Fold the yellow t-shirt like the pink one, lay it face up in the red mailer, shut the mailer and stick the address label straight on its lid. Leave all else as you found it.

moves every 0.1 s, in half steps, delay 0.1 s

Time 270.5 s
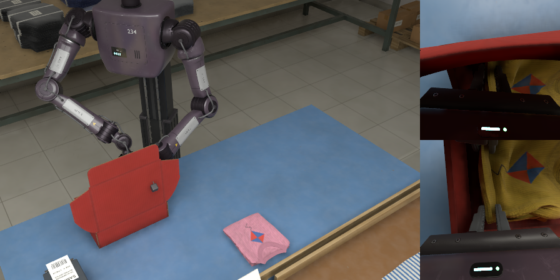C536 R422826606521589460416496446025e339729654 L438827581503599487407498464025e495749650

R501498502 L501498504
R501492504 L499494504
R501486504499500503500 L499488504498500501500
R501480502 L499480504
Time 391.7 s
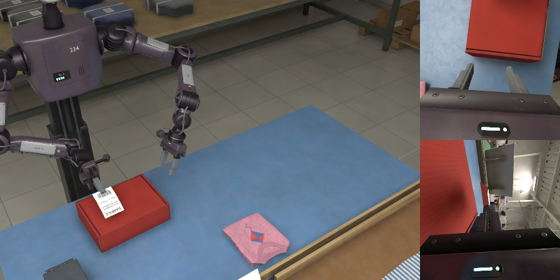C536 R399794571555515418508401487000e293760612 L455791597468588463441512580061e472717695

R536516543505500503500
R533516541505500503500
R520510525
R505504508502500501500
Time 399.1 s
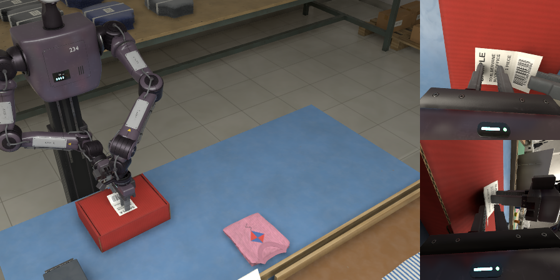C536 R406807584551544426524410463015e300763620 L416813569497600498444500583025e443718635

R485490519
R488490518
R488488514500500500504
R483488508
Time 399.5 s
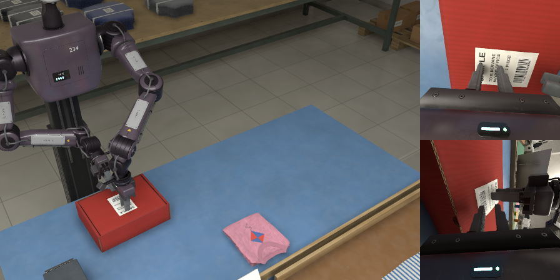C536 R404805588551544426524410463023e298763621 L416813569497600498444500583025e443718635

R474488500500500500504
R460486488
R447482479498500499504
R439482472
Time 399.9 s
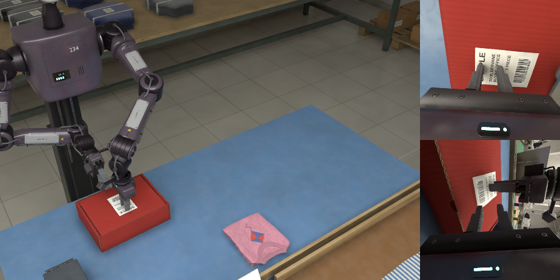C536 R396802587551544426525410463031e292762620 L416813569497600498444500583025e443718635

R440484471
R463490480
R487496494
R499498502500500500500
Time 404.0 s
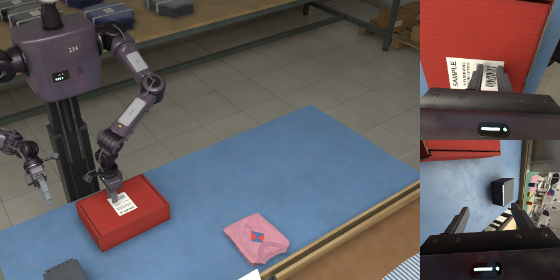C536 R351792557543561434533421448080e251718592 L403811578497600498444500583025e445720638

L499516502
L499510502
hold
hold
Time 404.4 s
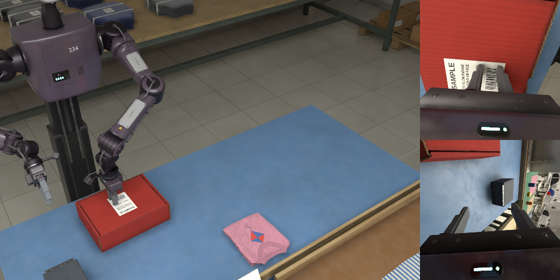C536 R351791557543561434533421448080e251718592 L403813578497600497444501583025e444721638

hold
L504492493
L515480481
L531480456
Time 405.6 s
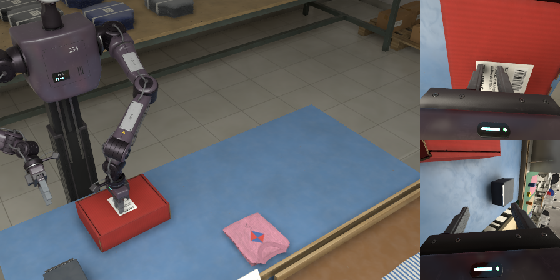C536 R351792557543561434533421448080e251718592 L411812566497600498444500583025e438718632

hold
hold
hold
L507492507
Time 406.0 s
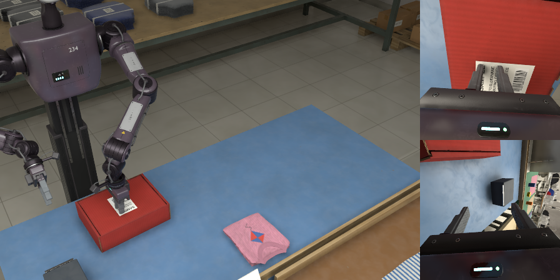C536 R351792557543561434533421448080e251718592 L411813565498600497444501583025e438718632

L518482516
L538482530e542486520
L551490538
L538496530
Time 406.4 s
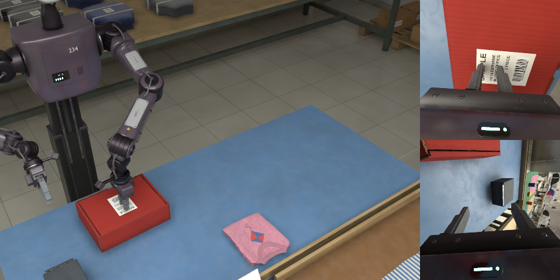C536 R351792556543561434532421448080e251718592 L417810569498600497444501583025e444717635

L516500515
L504504505
R497500501 L501510503
L499514504
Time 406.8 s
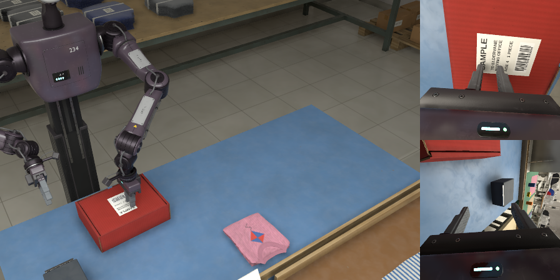C536 R351792557543561434533421448080e251718592 L421811572497600497444501583025e448716639

L502514504
L504508505
hold
hold
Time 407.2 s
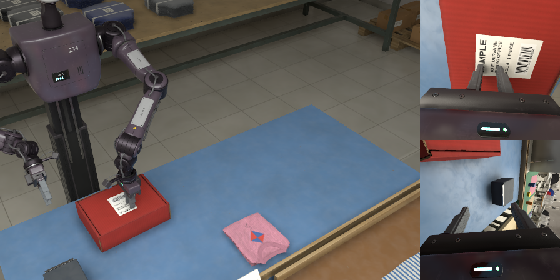C536 R350792557543561434533421448080e251718592 L421813572497600497444501583025e448717639

hold
L496492514
L487482527
L471482548
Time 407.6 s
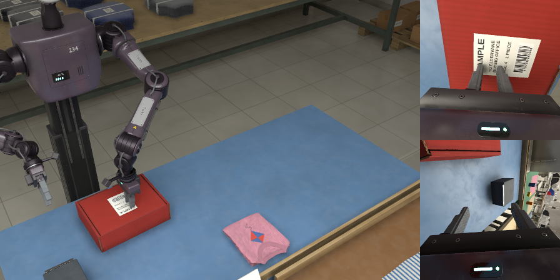C536 R351792556543561434533421448080e251718592 L420812574497600497444500583025e448717639

L460490565
L468496549
L486502522
L496506507
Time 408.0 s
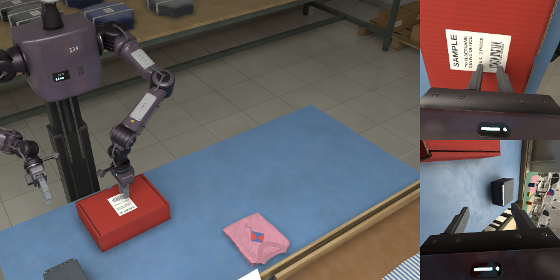C536 R351791557543561434533421448080e251718592 L413810584497600497444501583025e453719645

L498510503
L499514504
L499516504
L499510504
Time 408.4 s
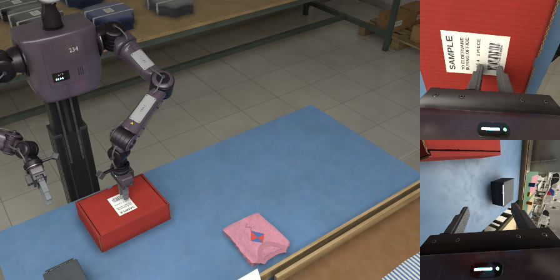C536 R351792556543561434533421448080e251718592 L413813584497600498444500583025e453720645

hold
hold
hold
L504482505500500500507
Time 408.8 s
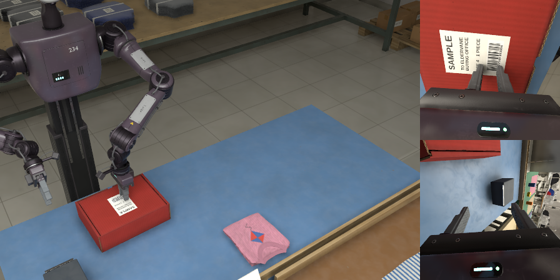C536 R351792557543561434533421448080e251718592 L413813584498600497444501583025e452720645

L511460509499500502516e519472503
L522452514495500504500e536466521
L535456523492500509525
L550460530489500510500
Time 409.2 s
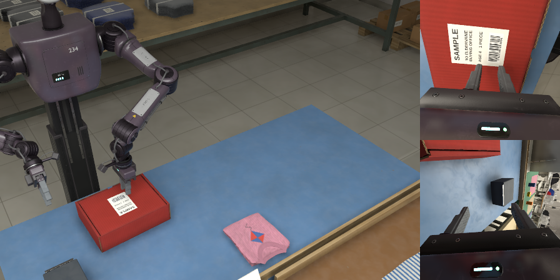C536 R351792556543561434532421448080e251718592 L416805586496600495444502583037e457716647

L561464535489500510515
L566468538489500510500
L568472539489500510505
L564476537487500508500
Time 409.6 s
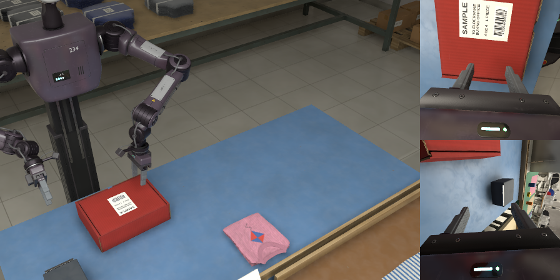C536 R351792557543561434533421448080e251718592 L430798593488598486444505582064e469712664

L561476535486498510505
L561478535486498510500
L563480536486500510505
L563484539488500511500
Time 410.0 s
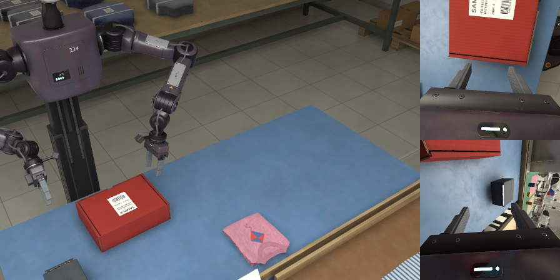C536 R351792557543561434533421448080e251717592 L444793601482595476442509581074e475708685

L564484537488500511505
L566486538486500510500
L562488536487500508500
L538492522492500505500
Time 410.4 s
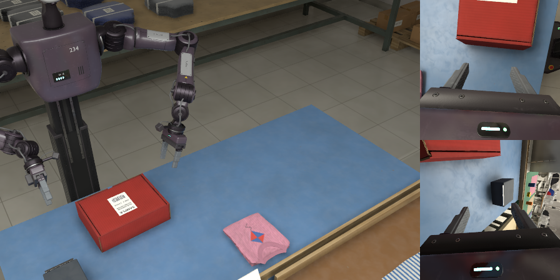C536 R351792557543561434533421448080e251718592 L459790609474591467442512580079e476704701

hold
hold
hold
hold
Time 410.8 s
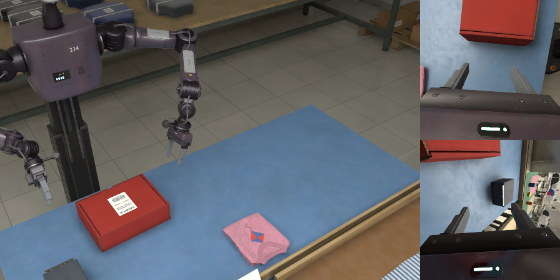C536 R351792557543561434533421448080e251718592 L462789611473590465441513580079e475702706

hold
hold
hold
hold
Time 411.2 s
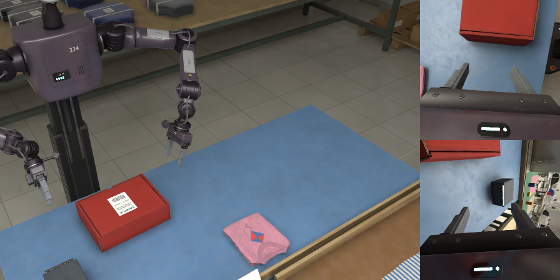C536 R351792557543561434533421448080e251718592 L462789611473590465441513580079e475702706

hold
hold
hold
hold
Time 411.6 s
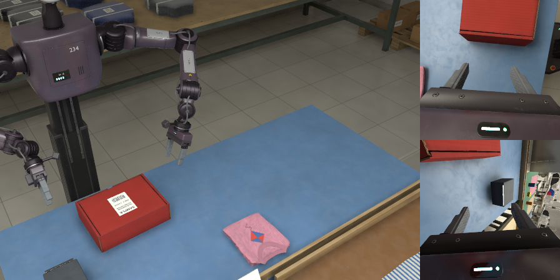C536 R351792557543561434533421448080e251718592 L462789611473590465441513580079e475702706

hold
hold
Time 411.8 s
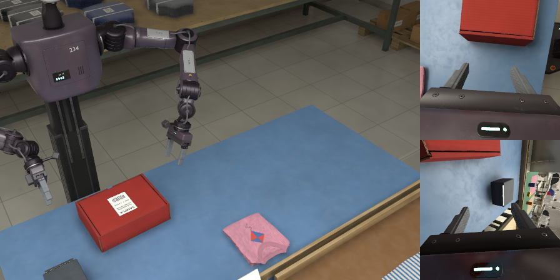C536 R351792557543561434533421448080e251718592 L462789611473590465441513580079e475702706

hold
hold
hold
hold
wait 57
done
